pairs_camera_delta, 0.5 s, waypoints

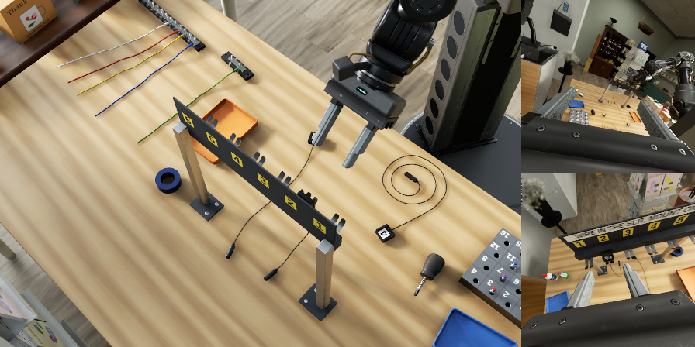R 117 -38 949, -42 81 41, -71 -58 40, 52. L 769 -218 839, -87 48 -12, -50 -83 24, 110. Camera 1158, -7 -50 -86

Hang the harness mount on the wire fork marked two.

done
